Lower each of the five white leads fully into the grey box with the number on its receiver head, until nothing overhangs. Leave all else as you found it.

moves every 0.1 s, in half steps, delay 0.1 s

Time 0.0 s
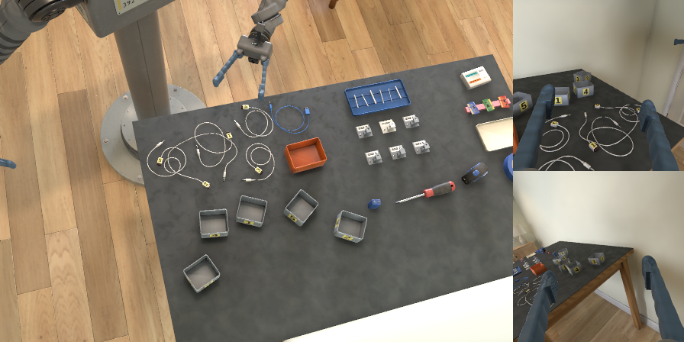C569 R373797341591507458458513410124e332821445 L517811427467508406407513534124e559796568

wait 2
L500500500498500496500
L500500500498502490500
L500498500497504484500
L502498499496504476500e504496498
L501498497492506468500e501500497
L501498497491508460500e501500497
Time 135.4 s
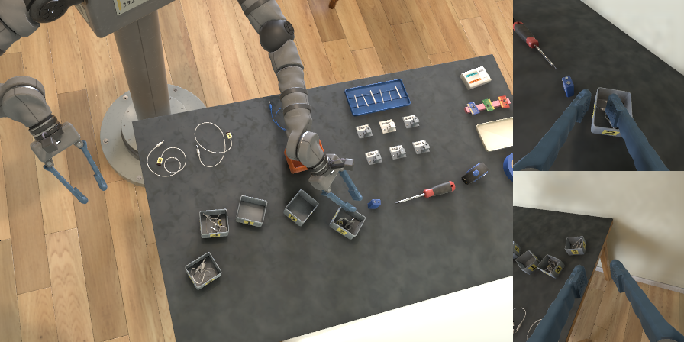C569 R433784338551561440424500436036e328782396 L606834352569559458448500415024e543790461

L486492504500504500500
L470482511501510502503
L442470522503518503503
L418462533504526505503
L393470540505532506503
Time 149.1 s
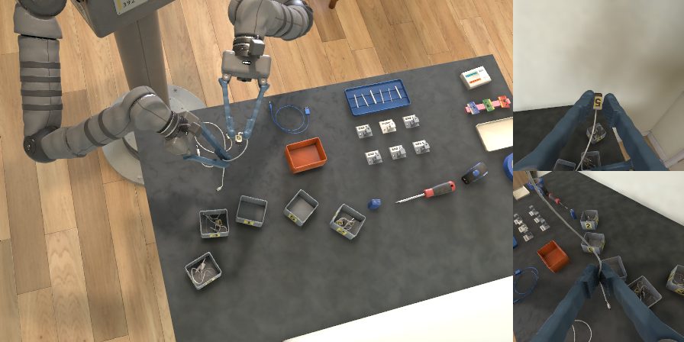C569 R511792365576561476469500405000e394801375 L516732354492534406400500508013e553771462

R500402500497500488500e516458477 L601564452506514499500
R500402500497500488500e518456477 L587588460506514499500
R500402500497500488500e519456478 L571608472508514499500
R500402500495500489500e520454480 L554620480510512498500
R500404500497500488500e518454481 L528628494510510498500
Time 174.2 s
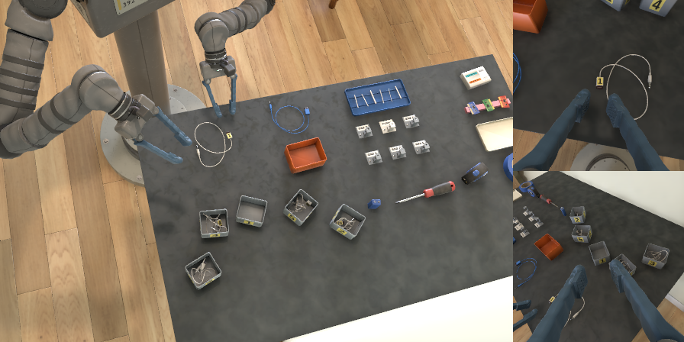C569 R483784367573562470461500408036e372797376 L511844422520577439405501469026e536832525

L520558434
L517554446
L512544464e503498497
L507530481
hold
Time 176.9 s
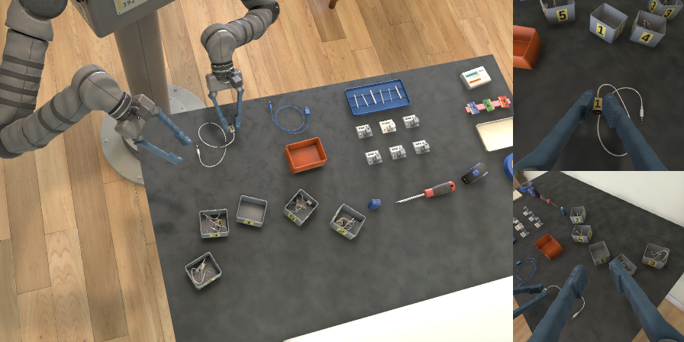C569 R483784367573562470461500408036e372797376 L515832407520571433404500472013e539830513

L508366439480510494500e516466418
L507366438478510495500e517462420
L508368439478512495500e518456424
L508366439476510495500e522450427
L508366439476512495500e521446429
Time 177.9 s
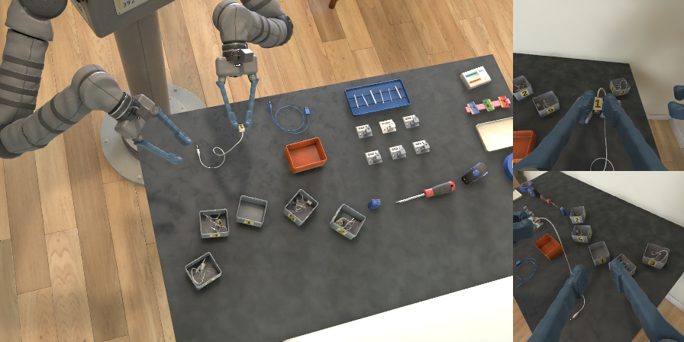C569 R483784367573562470462500408036e373797376 L518772381512545411401500487013e547807479

R538526525501490502500 L502358475481508497500e516426444
R559542539501484502500 L501358487484508498500e516420449
R580552551502478504500 L498360495486508498500e515418451
R586558555500476504500 L499370498487506499500e514420458
R574548548500480504500 L498398501489504500500e510436469
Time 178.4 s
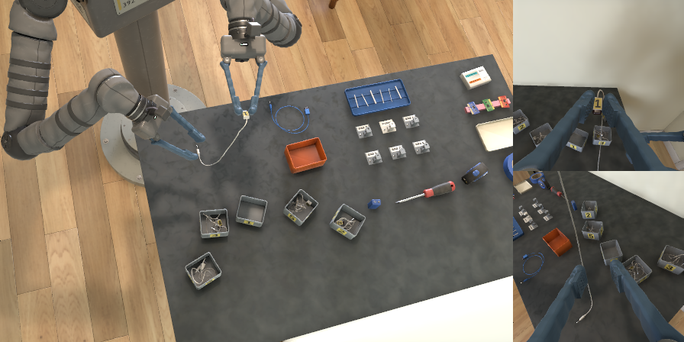C569 R495793374574564479472500404036e384804378 L519743377507534406400500493013e550790468

R553536535499486503500 L500426500e506454480
R528518518 L500460500496502500500
hold
R503502503
hold
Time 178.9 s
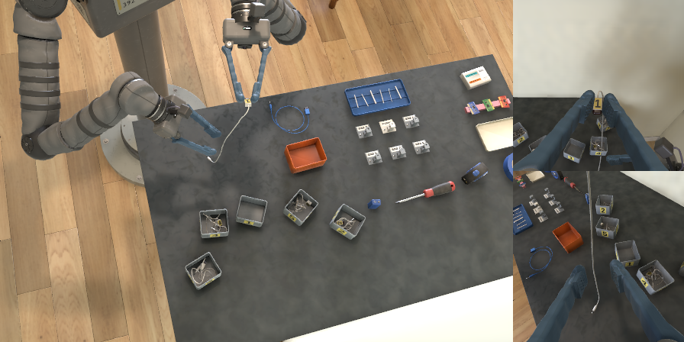C569 R502797379575564483478499402036e390808380 L519733377506531405400500494013e551784465

hold
hold
hold
hold
hold
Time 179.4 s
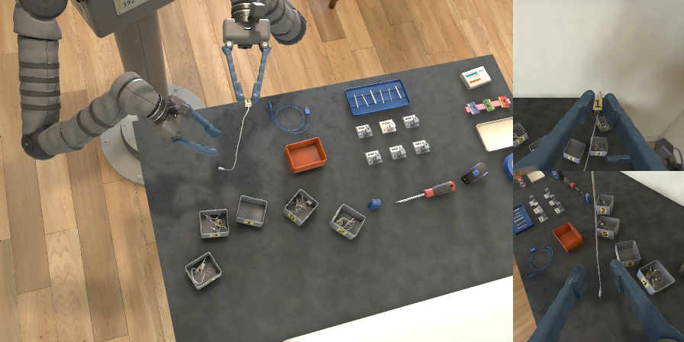C569 R502797379575564483478500402036e390808380 L519733377506531405400500494013e551784465

hold
hold
hold
hold
R512502497
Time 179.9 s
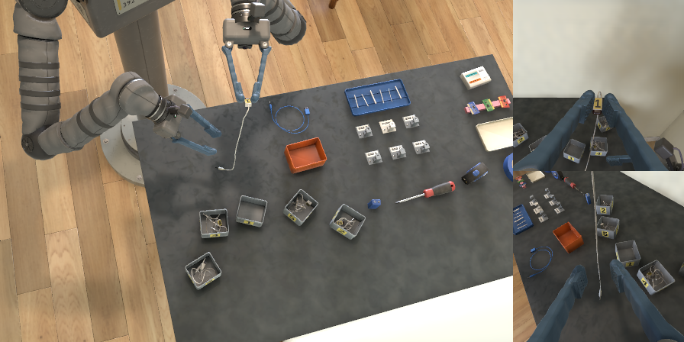C569 R502797379575564483478500402036e390808380 L519733377506531405400500494013e551784465

R528504494
R553508487
R571510483
R576510483e569510511
R566508486500500500464e560508512
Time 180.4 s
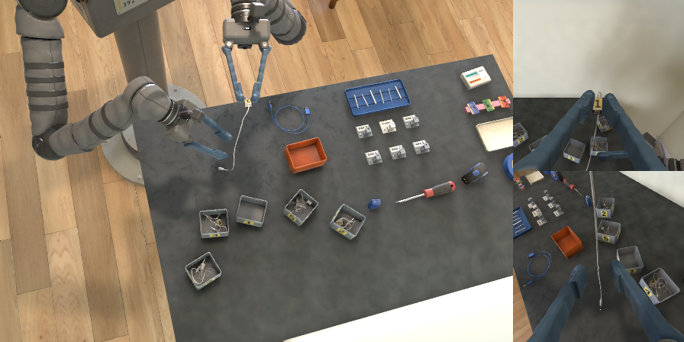C569 R513799376575565483479500402036e399808380 L519733377506531405400500494013e551784465

R542506492
R522504495
hold
hold
R500498500
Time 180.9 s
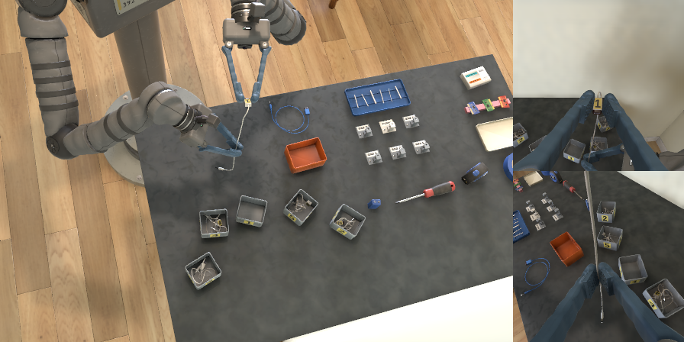C569 R519800375574565483478500402000e404809381 L519733377506531405400500494013e551784465

R500494500499500498500 L506500499
R500482500500500496500 L524504494500504500500
R500466500 L548510485503506501500
R500442500499500494500 L581520475504510500500e518518531
R500422500499500492500 L603526466506514499500e520520535
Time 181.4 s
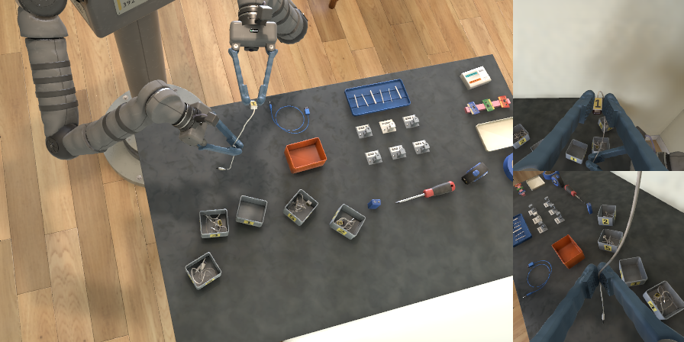C569 R519795375576563483478500402000e405807380 L525735375503532405400500497013e553785468

R500410500497500488500 L616538465506516499500e521522537
R500404500497500488500 L617552467509516500500e518522536
R501404502497500488500 L604574473509516500500e512530536
R503402501497500488500 L589594477511516500500e507536534
R502404499497500488500 L562610487511516500500e499546536
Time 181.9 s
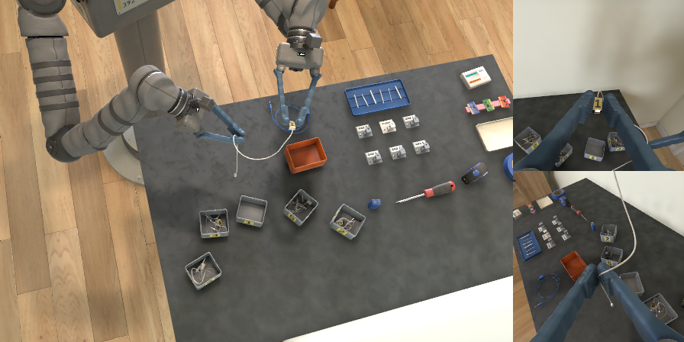C569 R519775375581556482478500402000e409798375 L548747368491539408400500509013e556791475

R500402500499500487500 L537620494512512497500e491552535
R500404500499500487500 L498626501512508497500e482562532
R500406500499498487500 L470630507512502497500e473570532
R500420500498498490500 L448628510513500499500e466572533
R500436500 L433626513513500499500e461572531
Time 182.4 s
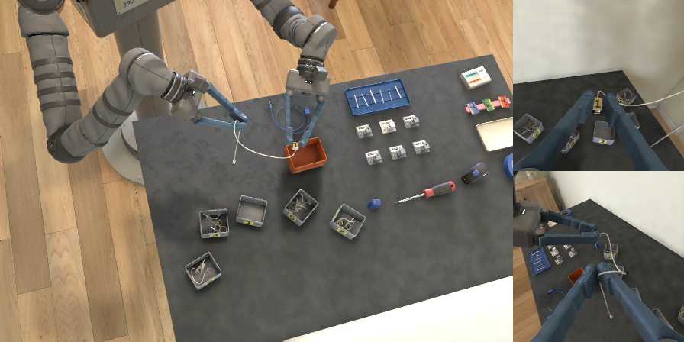C569 R519755375585549482479500402000e413788371 L548773368487546412401500514013e552804483

R500460500498500496500 L423620513513502499500e456568529
L414616513513502499500e452566526
L414608513511500500500e452560524
R500498500 L416600514511500500523e452554524
L432580511508500499500e460544518
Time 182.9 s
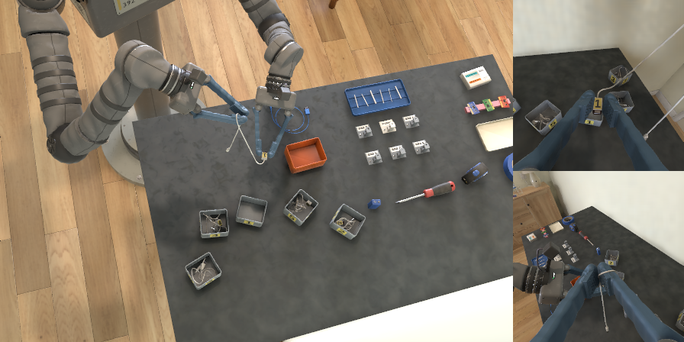C569 R519750375586547481479500402000e414785370 L531797371488553416401500515013e543818488

L451558509e468530512
L473536503
L488516503
L493502510
L495494522
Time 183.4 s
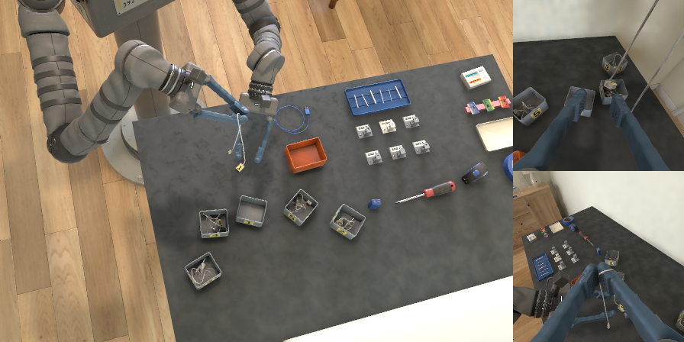C569 R519750375586547481479500402000e414785370 L525805372488555418401500515036e538822490

L491484548503500501500
L486470572503500501514e524500533
L482446581e535486524
L478424573504500500500e544466504
L478404554e556440473
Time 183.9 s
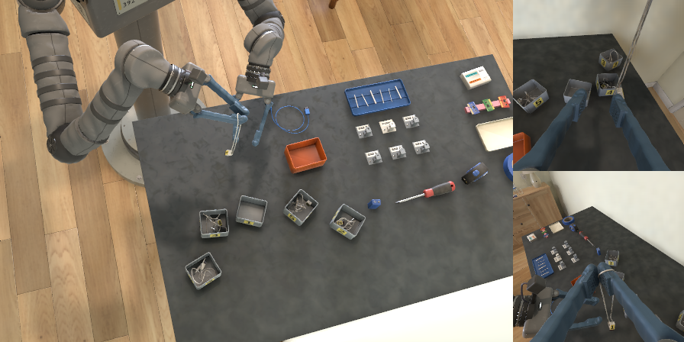C569 R519750375586547481479500402000e414785370 L522797386488556418401500514036e543821495

L481398535506502499500e558422454
L484414518e547428454
L491440509504502498500e534444465
L495468504e518468481
L499486503502500499500
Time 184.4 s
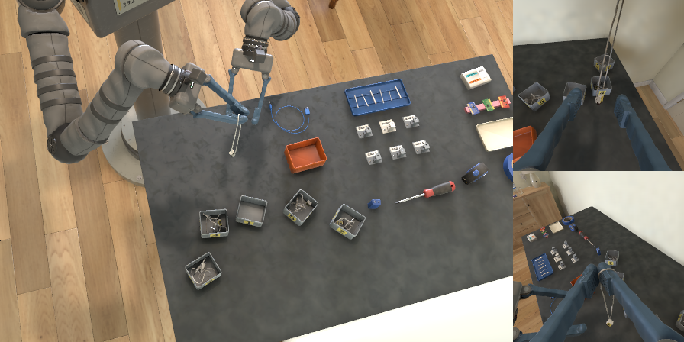C569 R519750375586547481479500402000e414785370 L519782390488558420401500515050e552810489

hold
hold
hold
hold
hold
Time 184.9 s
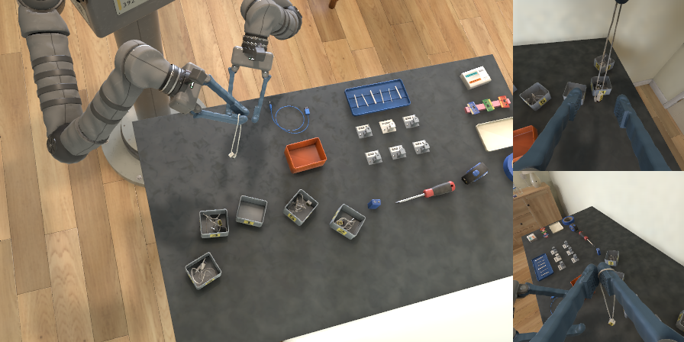C569 R519750375586547481479500402000e414785370 L519781391488559420401500515050e553808488

hold
hold
hold
hold
hold
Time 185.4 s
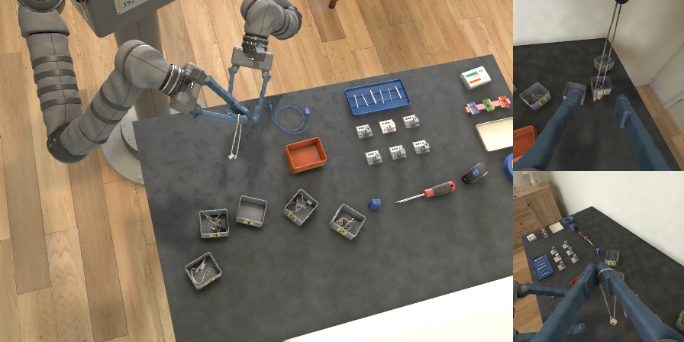C569 R519750375586547481479500402000e414785370 L519781391488559420401500515050e553808488

hold
hold
hold
hold
hold
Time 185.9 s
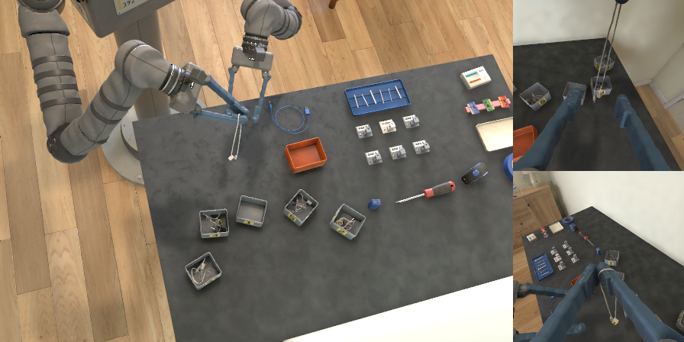C569 R519750375586547481479500402000e414785370 L519781391488559420401500515050e553808488

hold
hold
hold
hold
hold
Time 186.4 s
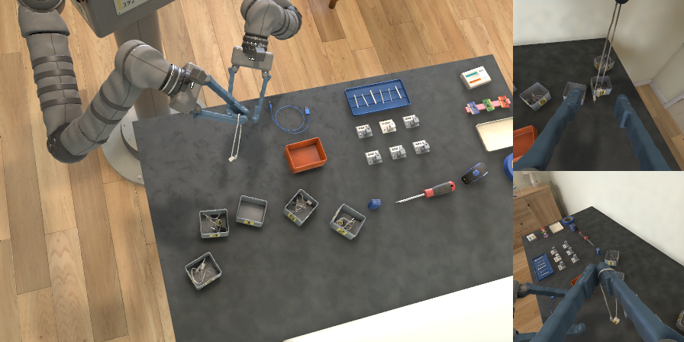C569 R519750375586547481479500402000e414785370 L519781390488559420401500515050e553808488

hold
hold
hold
hold
hold
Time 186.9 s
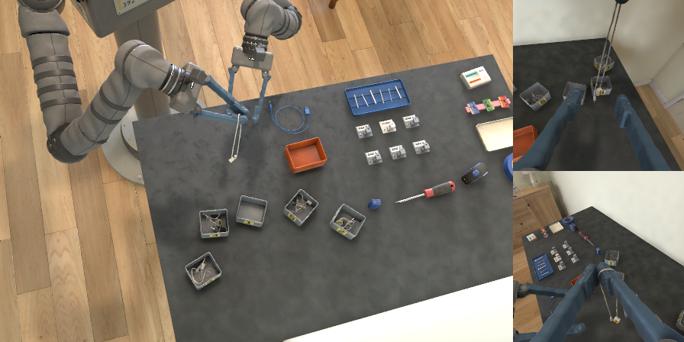C569 R519750375586547481479500402000e414785370 L519781390488559420401500515050e553808488

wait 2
R500500500495498502500
R500500500486494504500
R500500500475486509500
R500502500466480513500
R499502498460474518500e504480494
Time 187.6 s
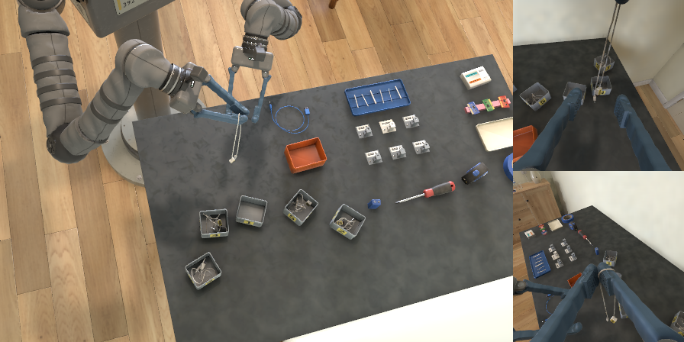C569 R519750375586548481484491402000e414784369 L519781391488559420401500515050e553808488

R498502501456472520500e506478495
R498500501454470521500
R498500501454470519500
R499500498455470518500
R500502500459472516500
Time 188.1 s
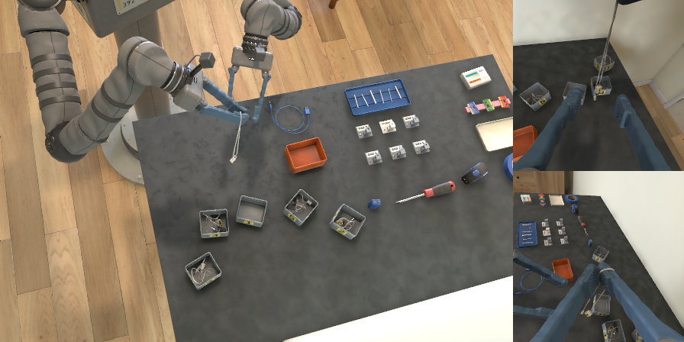C569 R519750375583553482504462408000e415780368 L519781391488559420401500515050e553808488

R500500500467476515500
R500500500476482511500
R500500500
R500500500495496502500
hold
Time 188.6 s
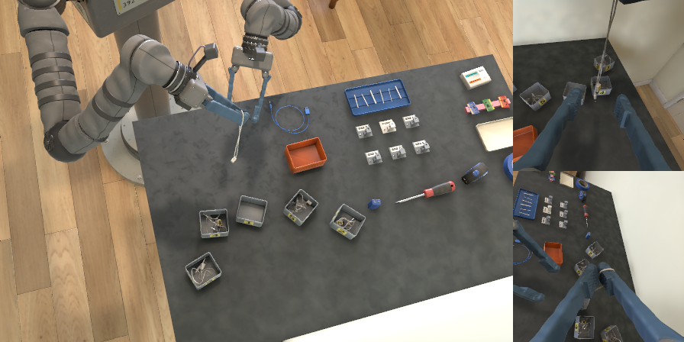C569 R519751375580557483523444421000e415777367 L519781390488559420401500515050e553808488

hold
hold
R500500500494500501500
R500500500485500505500
R499500498471500509500e511488500
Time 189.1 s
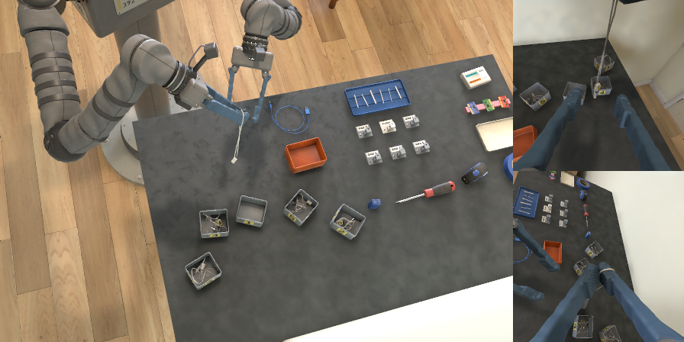C569 R518751375580557482523443422000e415776367 L519781390488559420401500515050e553808488

R498500496461500511500e515482500
R498500496456498515500e517478499
R498500496459498516500
R499498498469500514500
R499500498480500509500
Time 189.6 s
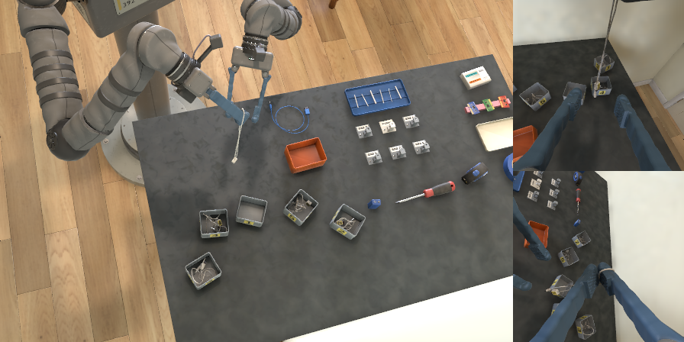C569 R518751375575557468530427439000e418773367 L519781390488559420401500515050e553808488

hold
hold
hold
hold
L499500487502504499496
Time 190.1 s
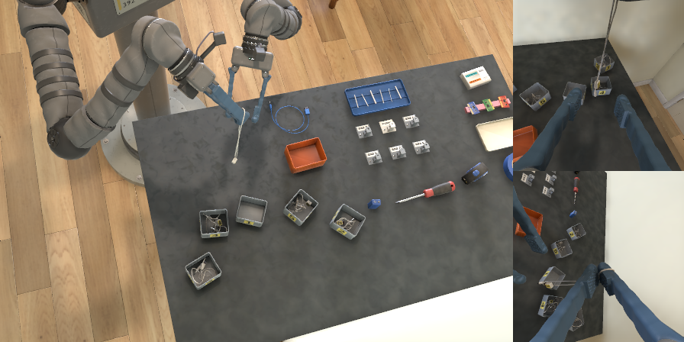C569 R518751375573557463533423445000e419770367 L519781391488559420401500515050e553808488

L496502471504508500500
L491504445508516499500
L488506424511522500500
L487504414512526497500e475466430
L489504417512526497500
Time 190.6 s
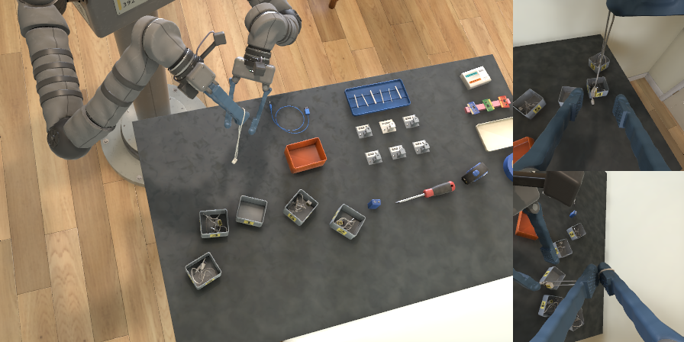C569 R518751374573557463533423445000e419770367 L517782379480564426404500526046e551803479

L490504439507520497500
L493502461504512498460
L496502482502504499460
L499500492500502500470
hold
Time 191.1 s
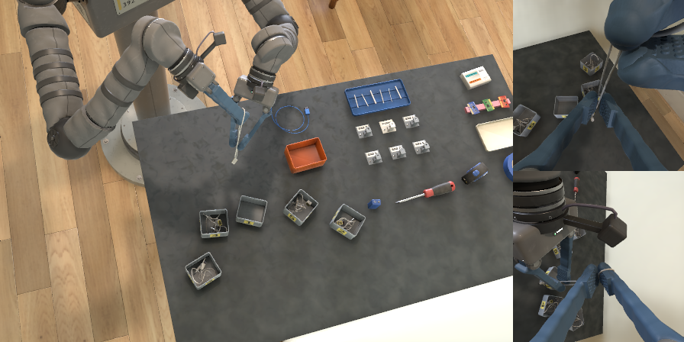C569 R518751374573557463533423445000e419770367 L516782371474567431406500535002e548799472

hold
hold
hold
R498504490503502497500 L500498500496498500500
R496512477509504491500 L500498500492496501500
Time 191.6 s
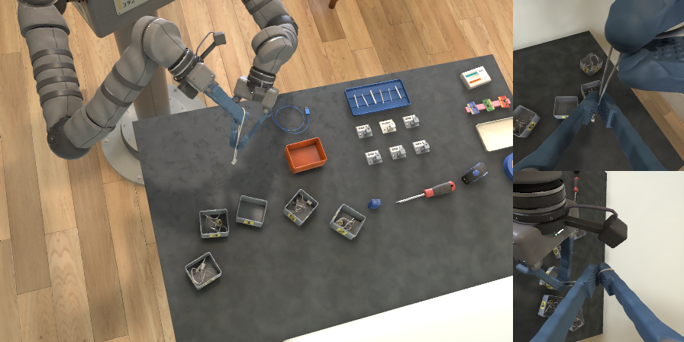C569 R518751374573557463533423445000e419770366 L516782370473567430407500536000e548799472

R491524451519510483500 L500500500485492505500
R489536426530514473500 L501500497477490508500
R484550406538516467500 L499500498470488511500
R482558398545516464500e401574510 L499498498466486511500e446584540
R480570403551518466500e393556507 L501498497461484511500
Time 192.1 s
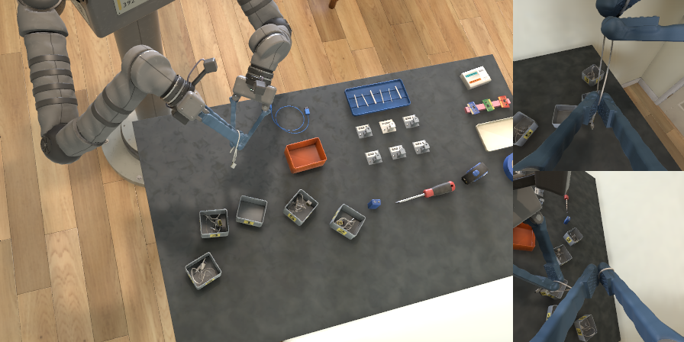C569 R516759360580551468514433427000e408786369 L515782370475553419404500529000e542810477

R483578418554518469500e399546510 L501498497460482509500
R487592438556516474500 L501498497460484509500
R491602456558516478500 L502496499464484508500e447564553
R495610478557516481500 L502498499469486505500e468546550
R500616500554518484500 L503498501476490504500e484530542
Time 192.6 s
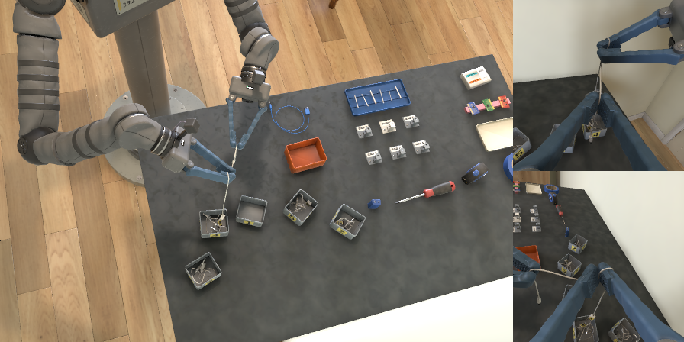C569 R513778347586547478494468406000e392798373 L516781370483528405402500518000e530826487

R507620525550520489500 L501498502484494503500e501516530
R509620544544522491500 Le512504521
R515612568532518494500
R517598582521514497528
R517580582509508500500e508564558
